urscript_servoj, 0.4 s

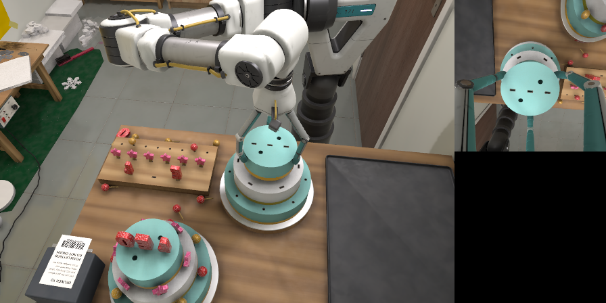R joints 112 66 -85 118 -75 104 2, 402 -246 1014, 0 0 -100, -60 -80 0, 118, tips 0 -65 199, 56 33 199, -57 33 200. Torso joints 273. Base. Camera 883 -343 1638, -61 0 -79, 5 100 -4
servoj([1.9562, 1.1542, -1.4889, 2.0658, -1.3054, 1.8137, 0.0272])
rq_move(83)
set_thumb([0.000, -0.065, 0.199])
set_index([0.056, 0.033, 0.199])
set_middle([-0.057, 0.033, 0.200])
set_torso([0.273])
set_base([0.000, 0.000, 0.0000])

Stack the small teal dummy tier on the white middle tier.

servoj([1.9296, 1.1635, -1.4977, 2.0810, -1.3303, 1.7891, 0.0260])
rq_move(105)
set_thumb([0.000, -0.052, 0.200])
set_index([0.038, 0.021, 0.199])
set_middle([-0.038, 0.022, 0.200])
